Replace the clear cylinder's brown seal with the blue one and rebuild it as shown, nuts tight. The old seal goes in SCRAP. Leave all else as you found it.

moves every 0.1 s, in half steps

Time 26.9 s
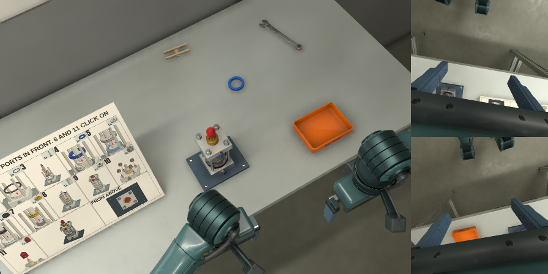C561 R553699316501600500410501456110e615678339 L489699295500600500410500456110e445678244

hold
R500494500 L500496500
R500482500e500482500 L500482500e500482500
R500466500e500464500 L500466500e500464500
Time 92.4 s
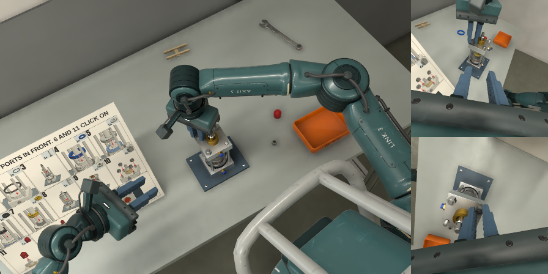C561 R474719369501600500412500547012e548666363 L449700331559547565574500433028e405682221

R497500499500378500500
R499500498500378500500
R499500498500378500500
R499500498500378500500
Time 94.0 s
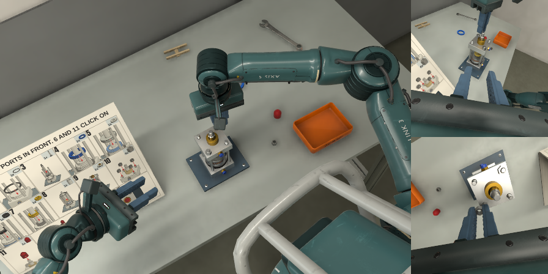C561 R489716376500600500403500477012e562665368 L449700331559547565574500433028e405682221

R580546535498602501500
R578554534498602501500
R574560533499604498500
R569566531499604498500e563520505
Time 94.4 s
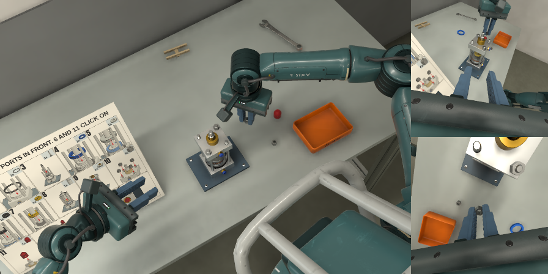C561 R505728383500600500413500549012e578669371 L449700331559547565574500433028e405682221

R562570529500602500500e556522503
R554578525498602501500e547526502
R544584520498600501500
R529582512500590500500
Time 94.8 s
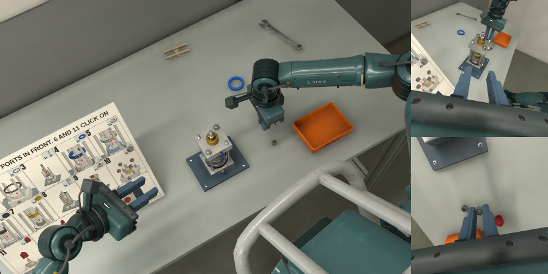C561 R516745388500600499467501594012e587674372 L449700331559547565574500433028e405682221

R517570507502574499500
R507554502500544500500
R503538501
R500520500500502500500
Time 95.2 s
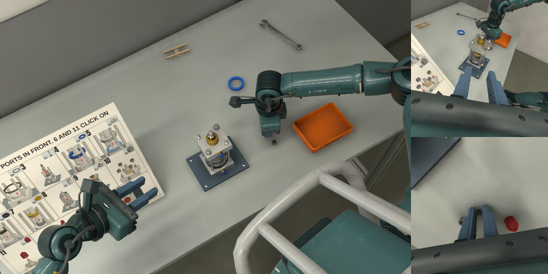C561 R517755388500600499493501600012e588680372 L449700331559547565574500433028e405682221

hold
hold
hold
R500500500
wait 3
R500500500500500500514
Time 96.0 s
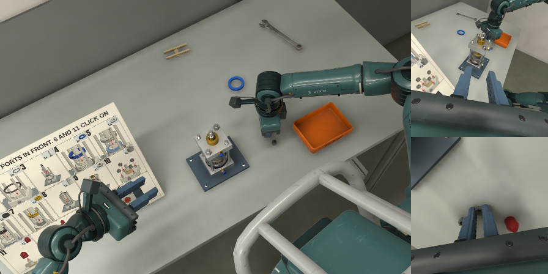C561 R517755388500600500493500600012e588680372 L449700331559547565574500433028e405682221

R500500500500500500506
hold
hold
hold
hold
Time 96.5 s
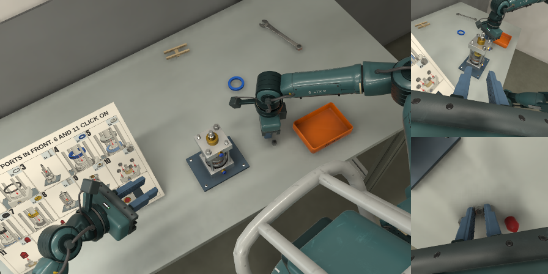C561 R517755388500600500493500600018e588680372 L449700331559547565574500433028e405682221

R498478501
R498456501500506500500
R488436495500540500500
R478432490500576500500
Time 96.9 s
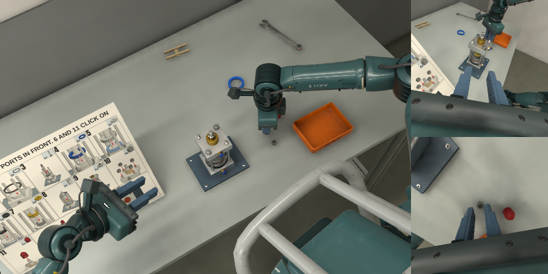C561 R516747388500600500504500600018e588677372 L449700331559547565574500433028e405682221

R462428485500598500500
R453432479498606501500
R447434477498610501500e452456494
R442438476498610501500e449454491
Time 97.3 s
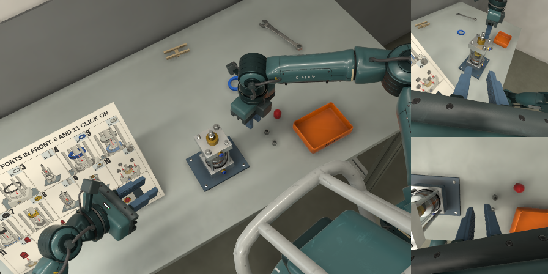C561 R506731384500600500577500564018e581669372 L449700331559547565574500433028e405682221

R440438475500608500500e446462490
R440442475500608500500e443464487
R435446474500610500500
R435452473498608501500
